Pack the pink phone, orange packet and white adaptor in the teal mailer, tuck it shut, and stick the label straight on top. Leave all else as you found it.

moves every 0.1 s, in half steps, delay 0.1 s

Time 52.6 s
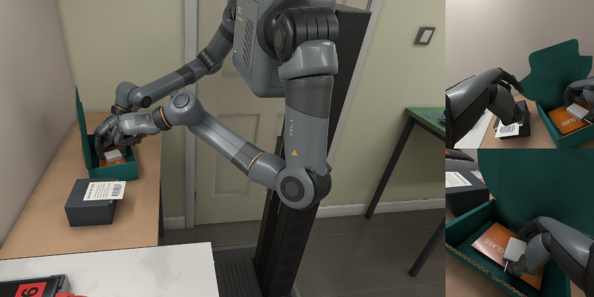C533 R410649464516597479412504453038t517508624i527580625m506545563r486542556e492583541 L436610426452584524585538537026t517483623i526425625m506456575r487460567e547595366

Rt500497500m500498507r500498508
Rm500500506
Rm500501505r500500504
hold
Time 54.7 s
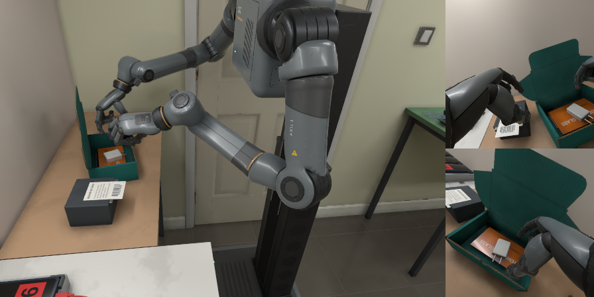C533 R411630474516596479412505453045t517504624i527587625m506544575r487540567e495574553 L435610426452584524585538537026t517483623i526425625m506456575r487460567e547595366

R492506534490514490500t500511500i499488500e507488515 L448448536497502506500
R488506538487516487500t500510500i500495500 L440440544497502506500t500496500i500505500
R486506543486518489500t500502500 L435434546497502506500t500496500i500504500
R491506541486520489500t500505500i499492499m500500499r500500499 L434432545497502506500
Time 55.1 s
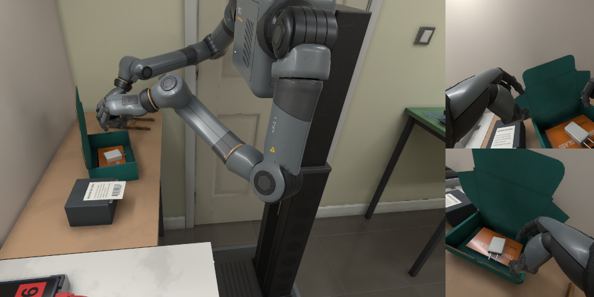C533 R409631481520593469408508462029t517515624i526577625m506544575r487540567e496572555 L424598434449583523584542536018t517479623i526431625m506456575r487460567e535598372

R492506540487518487500t500498500i500498500m500500501r500500501 L435434540497502509500t500496500e413490538
R492506537489516489500t500503500i500499500m500500501r500500501 L437440536497502509500t500495499i500506499m500500499r500500499e410480518
R493508527491512492500t500511499i499491499m500500499r500500499 L437460519497500506500t500499500i500501500m500500499e418472495
R496508516496508496500t500502500i500501500m500500499r500500499 L439480502499500507500t500496499i500504499e442476491
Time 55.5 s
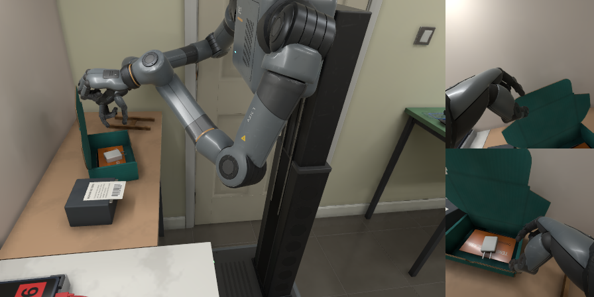C533 R408632489523588457404512474027t517516624i526574625m506544575r487540567e499571557 L410585442445581522582547533011t517474623i525436624m506456575r487460567e516596380

R497506506 L449502489499500507500t499501501i500497501m500500501e472486492
R500506500499502499500m500500501r500500501 L463518486499500507500m500500501
R501506499 L482530490497500506500
R501508499 L494538494497500506500i500499500e520510503
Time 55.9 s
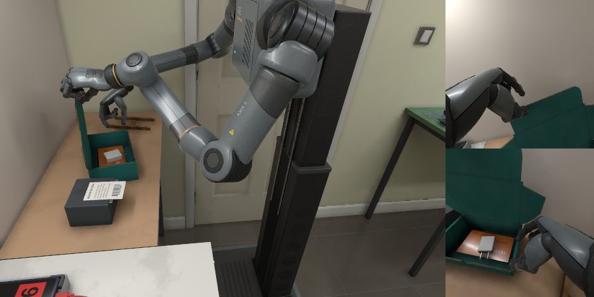C533 R407633490523586455404514476025t517518624i526575625m506544575r487540567e499571557 L400586440441578520579551533013t517474624i525434625m506456575r487460566e507592379

R500506500 L500534500499500504500e521510507
R500504500 L501526501500500503500
L501512501
R500502500
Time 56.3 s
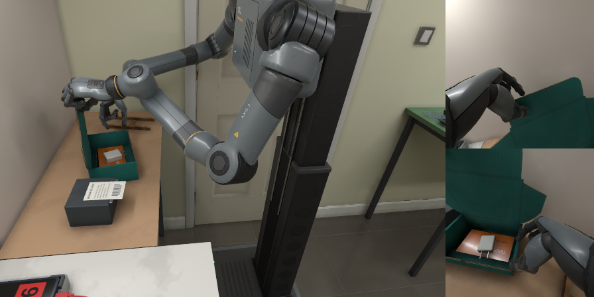C533 R407635490523586455404513476026t517517624i526575625m506544575r487540567e499572557 L399593440439577519578553532013t516475624i525433625m506456575r487460566e511594379

hold
hold
R501506501 L501502499499500501500t500495500i499504500
R501514501 L501506499499500504500t500493500i499506500
R500522500 L503508500497500506500t500493500i499506500
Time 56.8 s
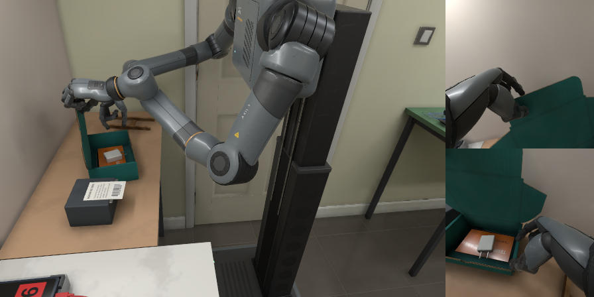C533 R407635490523586455404513476026t517517624i526575625m506544575r487540567e499572557 L399593440439577519578554532012t516474624i525434625m506456575r487460566e511594379

R500524497 L503508500497500506500t500494500i499506500
R500520500 L501506501497500506500t500494500i499506500
R504520501i500502501 L501506501497500509500t500494500i499507500
R504520501i500503501 L504506501493500516500t501498499i500503499
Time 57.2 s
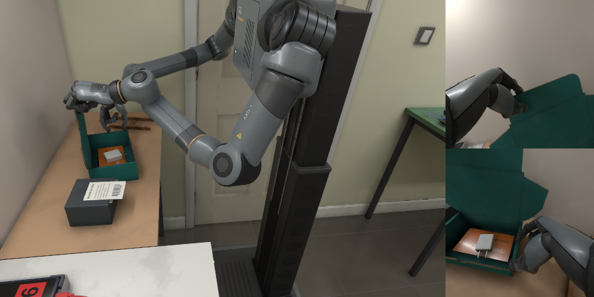C533 R407638490522586454404512476024t517517624i526573624m506544575r487540567e499573555 L400594440436575518576558531001t517466624i525441626m506456575r487460566e512594378

L506508503489500523500t501491497i499510496m500500498r500500499
Ri500504502 L507510504488498530500t502483493i499517492m500500497r500500497
Ri500505502 L510510504486498534500t502479492i499520491m500500497
Ri500506502 L511510506483500537500m500500497r500500497
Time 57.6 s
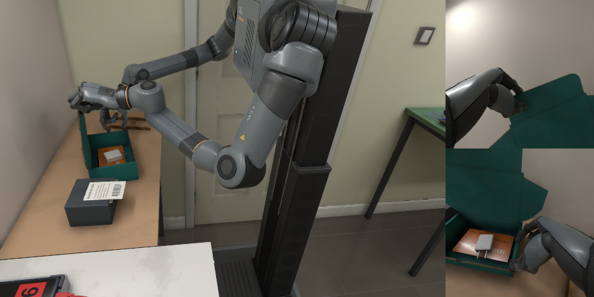C533 R406638490521586454404511476024t517517624i526572624m506544575r487540567e499574555 L402594441425564513565571527000t517464624i524444625m506456573r487460565e515595377

Ri501507501 L510512504483502540500m500500497r500500497e487490473
L509512506485502538500m500500497r500500497e479486476
Ri501507501 L506512503485500536500t501481493m500500497r500500497
L504510501486500531500
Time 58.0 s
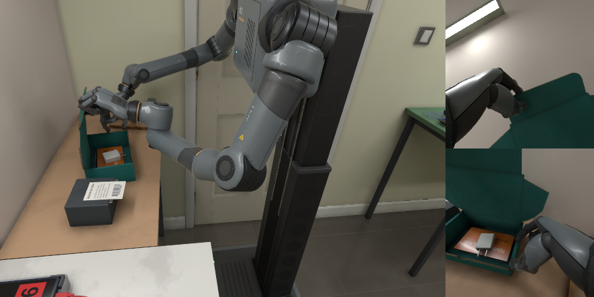C533 R407638490521586454404511476025t517517624i526573625m506544575r487540567e499574555 L405596443410543508544588518000t517464624i524445624m506456570r487460561e513594373

L501508501490500524500i499517493m500500497r500499497
L499504501494500514500
Ri501507501 L496502499m500500497
Lr500499499
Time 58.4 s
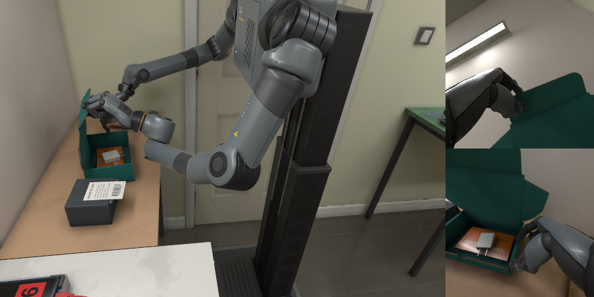C533 R407638490521586454404510476025t517517624i526574625m506544575r487540567e499574555 L407597443404529506529595512000t517464624i524445624m506456566r487459558e510592372

hold
L496502499t501485495i499512495m500499499
R504522504504504496500i501507501 L499512501500504494500t500495499i500504499m500499500
R504522504504508496500 L503522503504508487500t500501500i500499500m500500501r500501500
R506522503503508494500i501507500 L510534504507506479500t500502500
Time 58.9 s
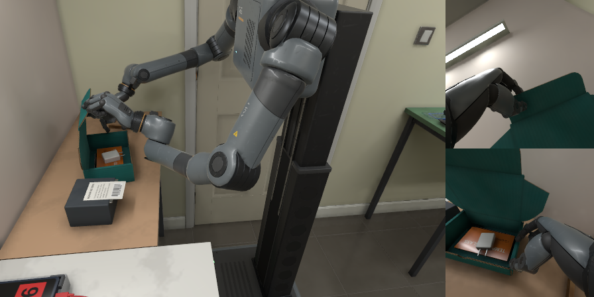C533 R407638490520586454403510477026t517517624i526575625m506544575r487540567e500574555 L407597443405530507530594512000t517464624i524444625m506455564r487458557e511592372

R504520499501506496500 L516542507508504474500t500504500i500500499
R504516499501504499500i500503500 L517542508508504474500t500504500i500500499
R504514499i500501500 L514544508508502474500t500506500i500497499m500501501r500500502
Ri500499501 L509546508510500473500t500510500i501492499m500502504r500501505
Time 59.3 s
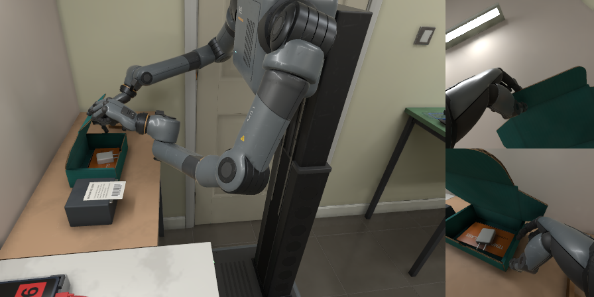C533 R407639490517586453402509481028t517517624i527580625m506544575r487540567e502575555 L411604444411544512546588516003t517466623i525439625m506456565r487459557e516594371

Ri500498501 L503548506510500473500t500514500i502485499m500500505r500501505
Ri500496500 L497546503508502474500t500512500i502486499m500502507r500501506
Ri499495500 L497544500510502476500i501490499m500499509r500500505
Ri499494500 L510534496510502479500
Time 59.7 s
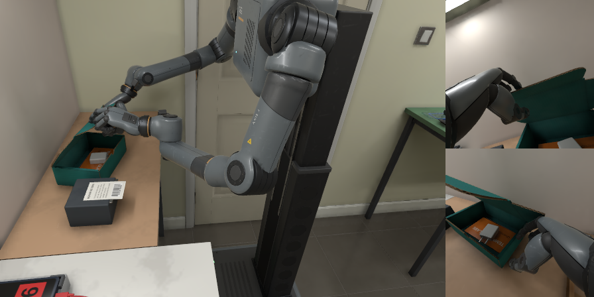C533 R407639490516587453402508482029t517517624i527581626m506544575r487540567e502575555 L412613445420558515560577521024t517480624i526422624m506457571r487460563e520596373

Ri500495500 L527522490510504482500i500501500m500498505
L548514483513504479500i500504500r500500501
Ri500498499 L562512474517504477500i500507501e555496464
Ri500500499 L549512464520504474500i499508501m500500501
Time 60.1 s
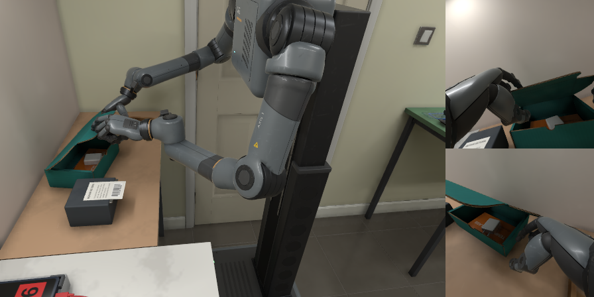C533 R407641490518586453402511481026t517517624i526574625m506544575r487540567e502576555 L418619443431569522572565525030t517483623i527416624m506456578r487460566e527597371

Ri500501500 L525514454522502471500i499509500
Ri500502500 L501514445525498471500i499508500m500500498
L491514441525496471500m500500496
L488514438525494471500m500501498e500480460
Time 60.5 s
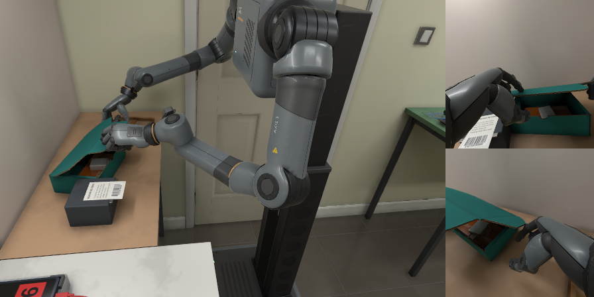C533 R407640490518587453402511481026t517517624i526575625m506544575r487540567e502575555 L425621434445576535583544533026t517483623i526424625m506456579r487460567e536594363

L489516436524494470500m500501498e491476455
L487514436524494470500m500500499e487472453
L482514438525494471500e481468454
L468514444521496476500
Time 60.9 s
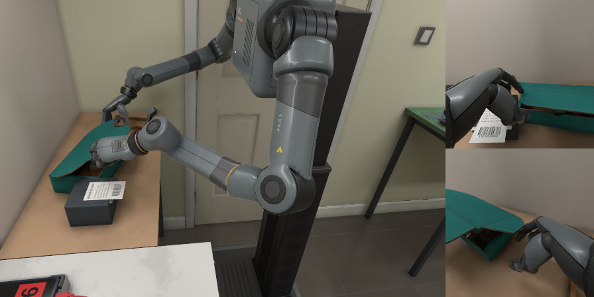C533 R407640490518587453402511481026t517517624i526575625m506544575r487540567e502575555 L423624421461579547589519542025t517483624i526427625m506456575r487460567e535590354

L454512455515498481500i500498500
L443508478508498489500
L442508502
L463506523i500499500
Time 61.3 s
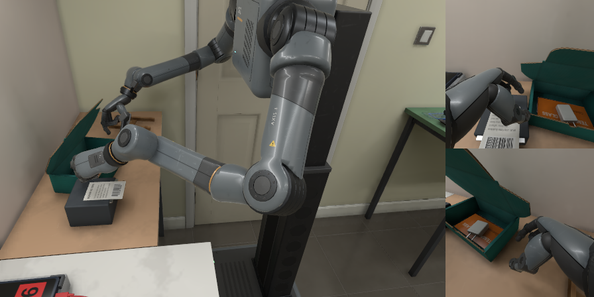C533 R407640490518587454402511481026t517517624i526575625m506544575r487540567e502575555 L414627412471577556589501546025t517483624i526426625m506456575r487460567e526584348

L492502537
L520500537501498501500
L534500531503494503500e526518517
L537500531503494503500
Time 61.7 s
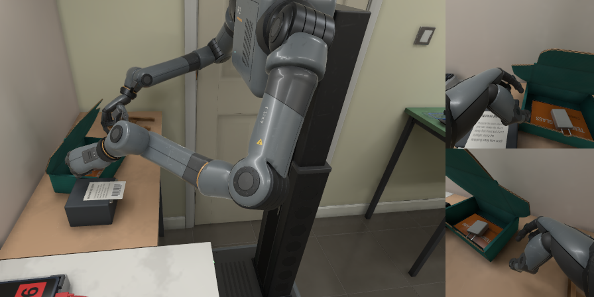C533 R407641490519587453402511481026t517517624i526575625m506544575r487540567e502575555 L411628418471577556589500546026t517483624i526425625m506456575r487460567e523587353

R500500500 L531502536504494504500
L525502544506492503500
L519502546506492503500
L510502549506492503500
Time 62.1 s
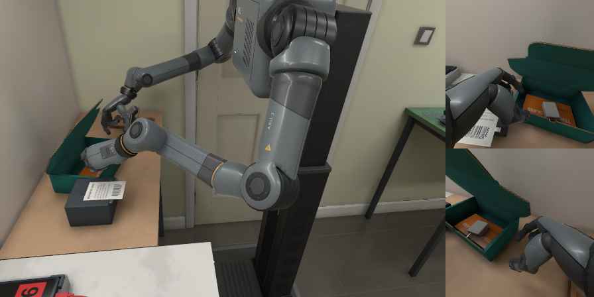C533 R407641490518587453402511481026t517517624i526575625m506544575r487540567e502575555 L417628426466575557586501551026t517483624i526425625m506456575r487460567e529592359

L502504549504492501500
L492502545503494503500e488514541
L483502540504494504500e483510537
L483500528504494501500e486508528
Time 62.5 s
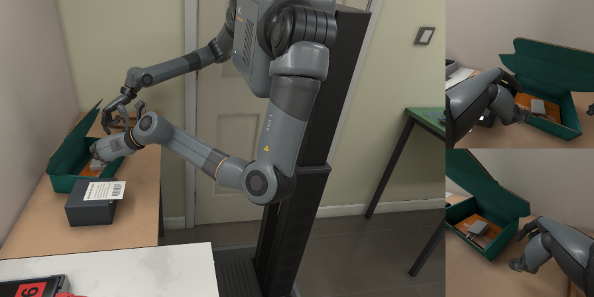C533 R407640490518587453402511481026t517517624i526575625m506544575r487540567e502575555 L418628436461572557583501555026t517483624i526425625m506456575r487460567e529596368

L489500517
L497500503496502496500
L506500491490506490500
L514500480484508482500
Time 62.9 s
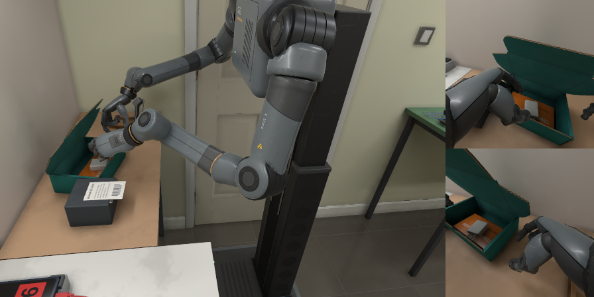C533 R407641490518587453402511481026t517517624i526575625m506544575r487540567e502576555 L415628440461572557582500557026t517483624i526425625m506456575r487460567e526597372

L517500477480512478500
L520506477477514475500
L520514483476514473500
L520522491480512478500e470486488
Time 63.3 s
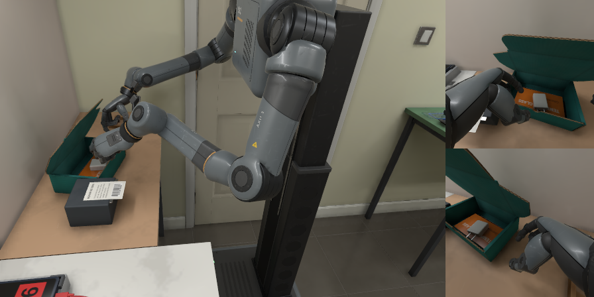C533 R407641490518587453402511481026t517517624i526575625m506544575r487540567e502575555 L419629435476584548586495551026t517483624i526425625m506456575r487460567e522594367

L516524498486510483500
L508516500493504490500
L504504501
L501500501499500499500
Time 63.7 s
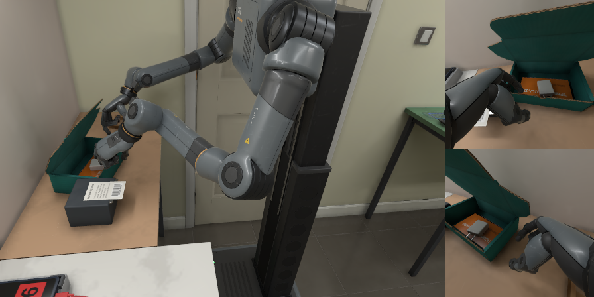C533 R407641490518587453402511481026t517517624i526575625m506544575r487540567e502575555 L423634434490591540588490546026t517483624i526425625m506456575r487460567e517592365

L500500500
hold
R501498499t500497500i500503500 L500498500500500503500
R508490500t500494500i501506500 L501490504497502509500
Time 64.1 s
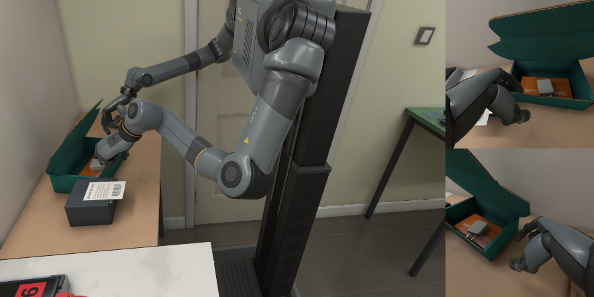C533 R407641490518587453402511481026t517517624i526575625m506544575r487540567e502575555 L423634434491592539588489546026t517483624i526425625m506456575r487460567e517592365

R516482504 L504480510492502517500
R520476503501504501500 L506470514489504526500
R521474501501508504500 L507464518488504530500
R517480497503514506500 L507464518486504531500
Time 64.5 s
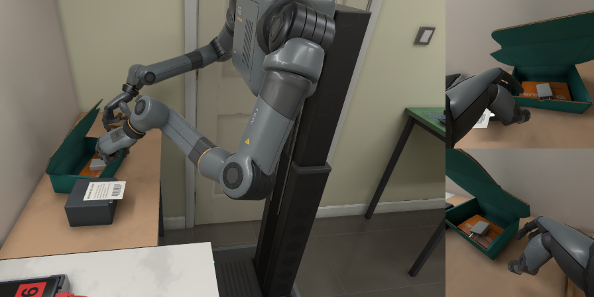C533 R410637490518587454402510483034t517512624i527581625m506544575r487540567e505574557 L423630436480592535589502545026t517483624i526425625m506456575r487460567e519593365

R510486493503520508500 L507464518486504534500
R503490489502524510500 L506464520486504534500e503500497
R500490489503526511500 L506464520486504534500
R501492487504528510500 L504464518485506533500
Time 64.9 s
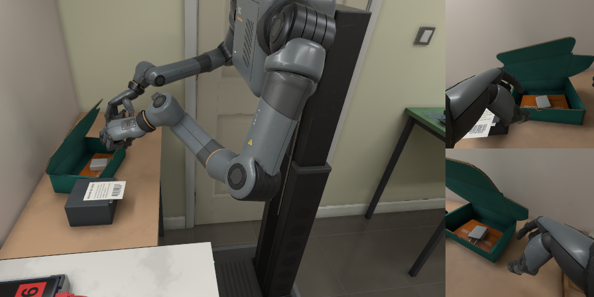C533 R412634489506588453400505496034t517512624i527581625m506544575r487540567e513579554 L424622440459587526587528541026t517483624i526425625m506456575r487460567e521593365

R501492487504528510500 L507464518486506531500
R501496482503526511500 L507464518488504533500
R500500475504526513500 L506466520486504534500
R497504466506526511500 L504464518486504534500
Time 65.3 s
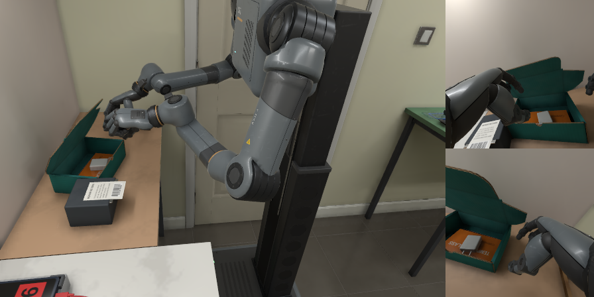C533 R411632486490589456401497516034t517512624i527581625m506544575r487540567e521588544 L425614443440578520578552533026t517483624i526425625m506456575r487460567e520593366

R494506460504528510500 L504466518488506533500e482492496
R494506458504526510500 L504466516486506531500e479490496
R495506459504524510500 L504468516486504531500e480492497
R495504468504520510500 L503474514489504526500
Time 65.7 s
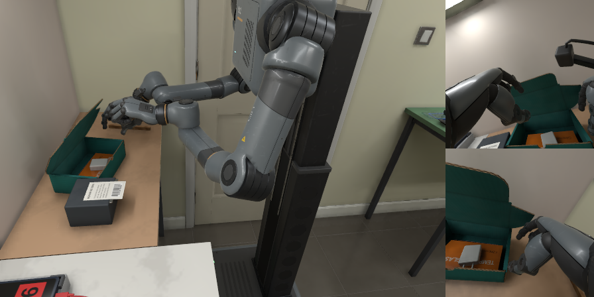C533 R410633479475589462407489535034t517512624i527581625m506544575r487540567e526597527 L426606447423562515564573524026t517483624i526425625m506456575r487460567e517592365

R497502477503514508500 L503482511493502516500
R500502489501508504500 L503492506497502509500
R500502497 L500496503
L499500499500500500500
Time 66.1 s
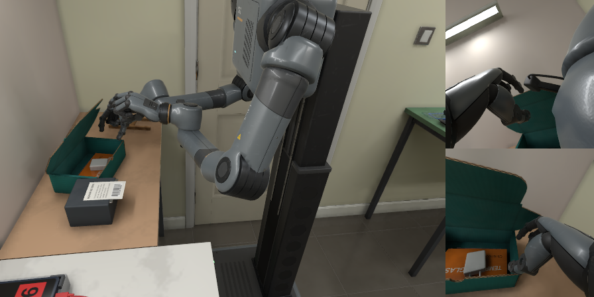C533 R409633473467588467412483545034t517512624i527581625m506544575r487540567e528599516 L426601450416552513554582519026t517483624i526425625m506456575r487460567e515591365

hold
L500500500
R494506500
R490514499
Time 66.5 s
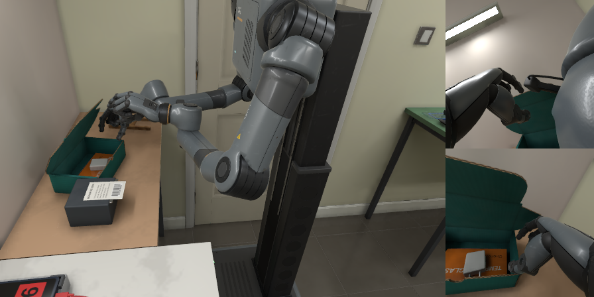C533 R409633473466588467412483545034t517512624i527581625m506544575r487540567e528599516 L426601449416552513554582519026t517483624i526425625m506456575r487460567e515591365

R490522499e487500507
R492524500e487498513
R496524501e492500509
R499522501
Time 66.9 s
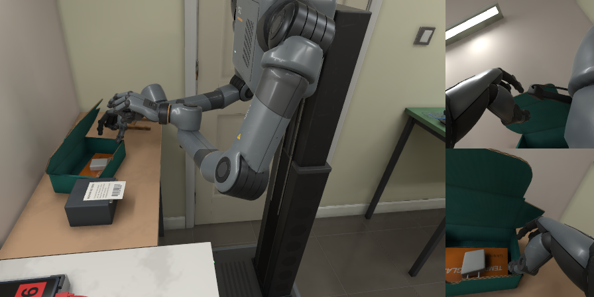C533 R407638473467588468412483545034t517512624i527581625m506544575r487540567e526599517 L426601449416552513554582519026t517483624i526425625m506456575r487460567e515591365

R501514507500496500500
R503508514500492500500
R504506524500486500500t500499500
R506506534499480499500
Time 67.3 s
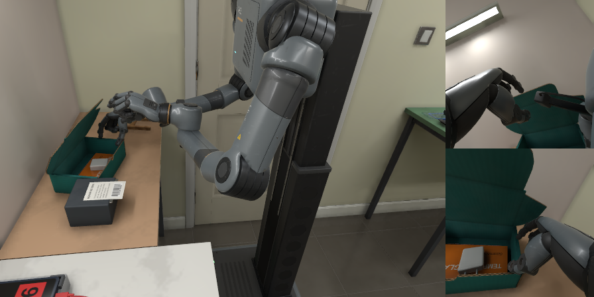C533 R407640474467588466411483542035t517512624i527581625m506544575r487540567e526599519 L426601449416552513554582519026t517483624i526425625m506456575r487460567e515591365

R506506540499478499500 L500500506
R506504540501478499500t498499500 L503496508
R507504538501478499500 L509490517
R507504538500476500500i500500501 L514486525
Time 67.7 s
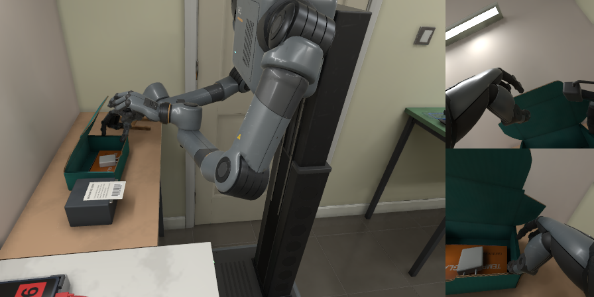C533 R408640482472588462406483529035t518511624i527582625m506544575r487540567e525595532 L427601450416552513554582519026t517483624i526425625m506456575r487460567e515592366

R507504538500476500500t498499500 L517484534
R506504537500478500500 L519482535
R505504530499482499500t497499500 L514484528
R503504523500488497500 L510490521
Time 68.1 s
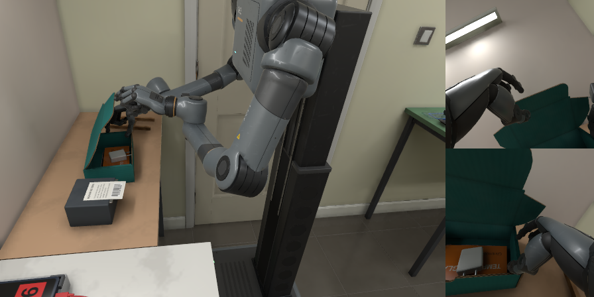C533 R410641489479588458402483513035t518511624i527582626m506544575r487540567e523587546 L430597456416552513554582519026t517483624i526425625m506456575r487460567e515594371

R503504511501494499500t498499499 L504496510
Ri500500499 L501498501
Rt501504500i500495499m500500499r500500499
Rt501508500i500492499m500500497r500500497 L500500500
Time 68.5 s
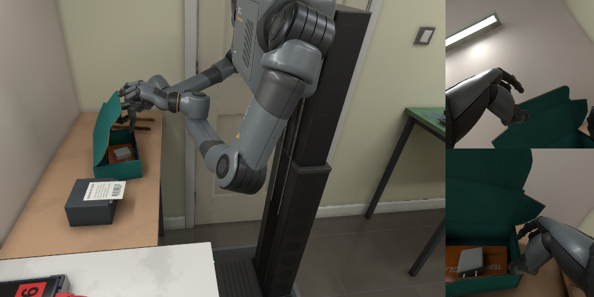C533 R410641492482588457402483508035t516512623i527582625m506544575r487540567e521583551 L432596459416552513554582519026t517483624i526425625m506456575r487460567e515594373

R501502501500498500500t501505500i500495500 L499500501
R503496500t500501500i500497500m500500497r500500497 L494500503
R503490497500496500500t499499500m500500497r500500497 L489502503
R501490496500490500500t499498500i500499500r500501498 L483502503500498500500
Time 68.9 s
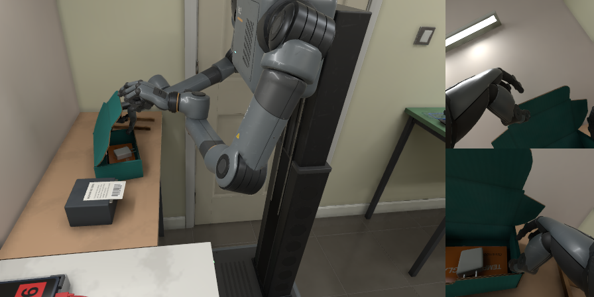C533 R410640492482588456402483507029t518516623i526579625m506544572r487540564e521583551 L431596459416552513554582519026t517483624i526425625m506456575r487460567e515594373

R503494497500486500500t499497500i500502500m500500504r500500504 L480500503
R501504501500490500500t500496500i500503500 L479500504
R500516500i500503500 L480500506
R501518499499498499500 L480500500
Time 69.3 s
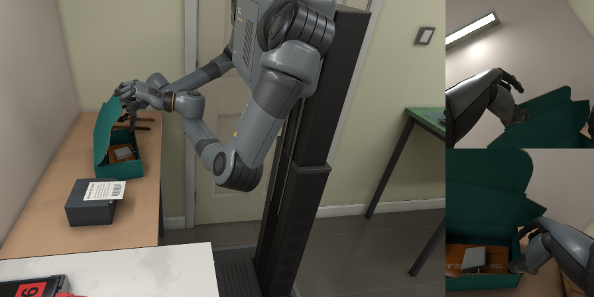C533 R411639492485588455401483500033t517513623i527580625m506544574r487540566e518579555 L427596460415552512553582519026t517483624i526425625m506456575r487460567e513594375

R503518500 L474498495
R503518500 L457488486501500499500e477488497
L439478479501500496500e470484493
R500518500t499497500 L426474472501500493500e469484492
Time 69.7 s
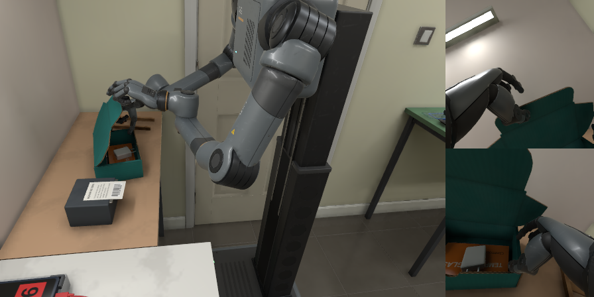C533 R411640492484587454402482499033t518513624i527582625m506544575r487540567e518579555 L422595459415552513553582520026t517483624i526425625m506456575r487460567e510593376

L420472470503500491500e469484495
Rt498496500 L419476468503500491500e467482496
Ri500500501 L416484468504500490500t500499500e466480498
L416494468504500490500e466480500
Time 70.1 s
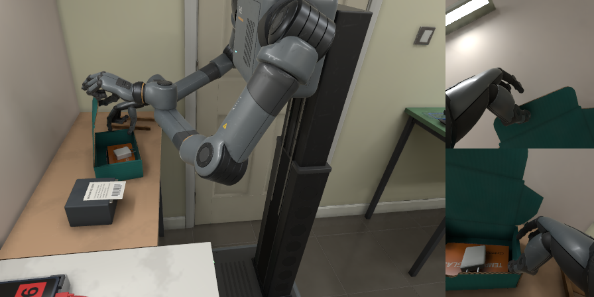C533 R411640492484587454402482499034t518512624i527582625m506544575r487540567e518579554 L406589453419557513558579521027t517484624i526425625m506456575r487460567e503589374

Rt498496500 L416500468506500489500e466480503
L416510468506500489500e468480505
Rt497496500 L416516468504500487500t500498500e466480509
Ri500501500 L420524470506500486500e468480510
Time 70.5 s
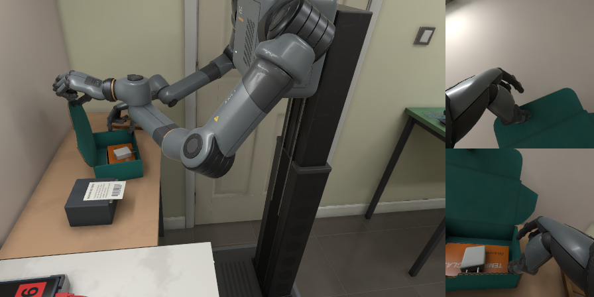C533 R410640492484587454402481499035t518511624i527581625m506544575r487540567e518579554 L388589447423562515564573523027t517484624i526425625m506456575r487460567e496585375

L430528474507500487500t500498500e472480512
L453522482504500490500
Rt497497499 L482510493t500498500
L524492510500500497500
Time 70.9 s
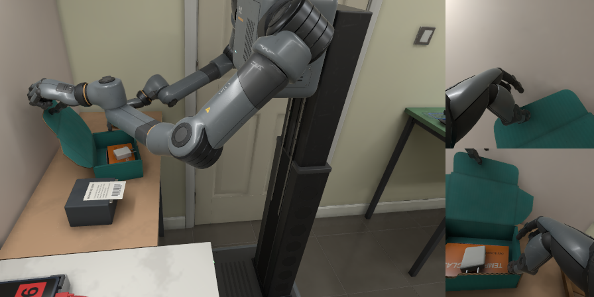C533 R410640491484587454402482500036t517511624i527581625m506544575r487540567e518579554 L375594442430569518571566526026t517483624i526425625m506456575r487460567e490581377

L558478523t499498500
L582474533e532524490
L592480537e535524493
L594492539t500501500e540526500
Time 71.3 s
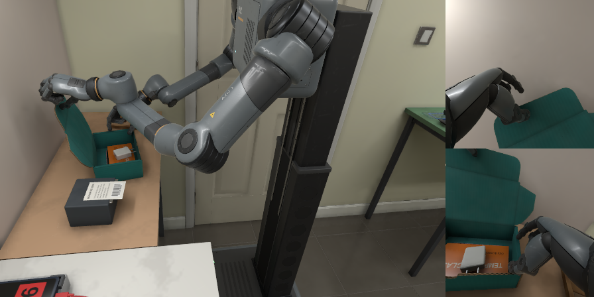C533 R410640491484587454402482500035t517511623i527582625m506544575r487540567e518579554 L385590446430569518571565526024t517481624i526425625m506456575r487460567e494584376

L591504539e541526504
L578510532e534524505
L558510523e526518505
L531506514t500501500e513508504
